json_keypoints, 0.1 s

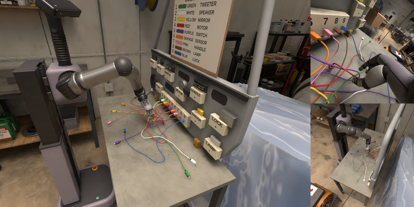R 505 -159 102, 29 0 -96, 0 -100 0, 13, tips 13 22 105, 13 57 105, 5 37 62, -9 34 55. Base. Camera 177 -981 673, 34 81 -48, 93 -37 3
{"arm": {"points": [469.7, -159.0, 216.5, 504.7, -142.8, 101.7, 504.8, -175.5, 101.7], "thumb": [12.7, 21.6, 104.7], "index": [12.9, 57.2, 105.3], "middle": [5.4, 36.7, 62.1], "ring": [-8.5, 33.9, 55.3]}, "base": [0.0, 0.0, 0.000]}

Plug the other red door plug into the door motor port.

{"arm": {"points": [470.3, -159.9, 200.6, 505.5, -143.6, 85.9, 505.5, -176.4, 85.9], "thumb": [12.7, 21.1, 104.7], "index": [12.6, 57.9, 106.0], "middle": [5.3, 36.7, 62.0], "ring": [-8.5, 33.9, 55.4]}, "base": [0.0, 0.0, 0.001]}
